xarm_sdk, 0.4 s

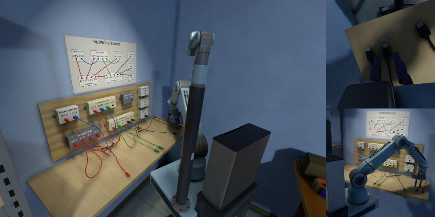R 507 -262 905, -40 -13 -91, -30 95 0, 25. Base. Camera -395 556 1496, 76 -54 -36, -56 -83 6
arm.set_servo_cartesian([506.9, -262.4, 905.4, 179.8, -24.9, -162.2])
arm.set_gripper_position(292)
base.move(0.0, 0.0, 0.0)

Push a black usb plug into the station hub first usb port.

arm.set_servo_cartesian([506.8, -262.3, 887.0, 179.8, -24.9, -162.1])
base.move(0.0, 0.1, 0.0)
